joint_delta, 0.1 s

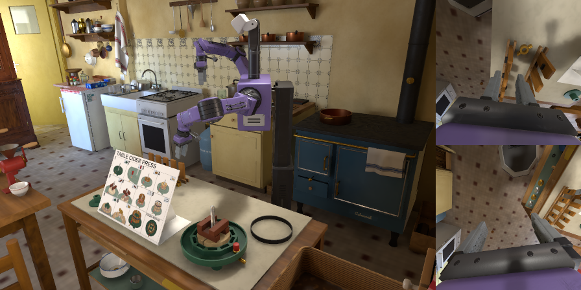R joints 152 54 64 115 -5 -125 100, 370 -206 487, 0 0 -100, 0 100 0, 94. L joints 111 65 52 129 -85 -68 54, 428 212 169, 22 -13 -97, 50 86 0, 34. Torso joints 808. Base. Camera -3 1705 794, 14 -93 -35, -99 -14 -4

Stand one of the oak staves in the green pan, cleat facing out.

L483497499495479513502500
